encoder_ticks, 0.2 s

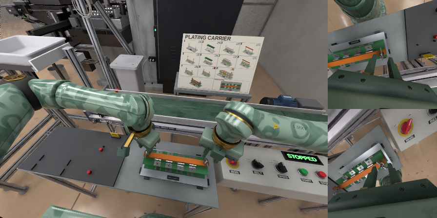R joints 78 38 -82 129 -144 117 69, 347 -124 947, 0 1 -100, -34 -94 -1, 31. L joints 90 36 -95 129 112 -104 -81, 343 115 947, 0 0 -100, 46 89 0, 31. Torso joints 336. Base. Head 9 46. Camera 146 13 1374, 69 11 -72, 16 -99 0
2931,2484,1114,3516,410,3384,2834,31,3069,2463,966,3515,3326,860,1121,31,336,0,0,2048,2154,2570

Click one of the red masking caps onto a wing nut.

2962,2545,1138,3510,457,3385,2769,31,3092,2483,962,3524,3347,867,1189,31,336,0,0,2048,2154,2570
